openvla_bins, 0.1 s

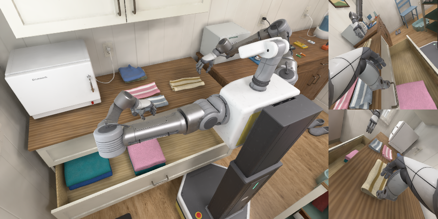R 294 -283 1448, -16 73 67, -94 9 -32, 49, tips 13 18 134, 24 83 135, 7 83 135, -11 84 131. L -96 38 1178, 7 65 75, -79 49 -36, 48, tips 13 -19 134, 25 -83 136, 6 -83 136, -11 -83 132. Base. Camera 1375, 3 -71 -71

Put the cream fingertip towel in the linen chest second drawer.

127 129 129 128 128 128 119 128 128 128 128 128 128 128 128 128 128 128 128 133 117 132 129 130 129 118 128 128 128 128 128 128 128 128 128 128 128 128 128 128 128
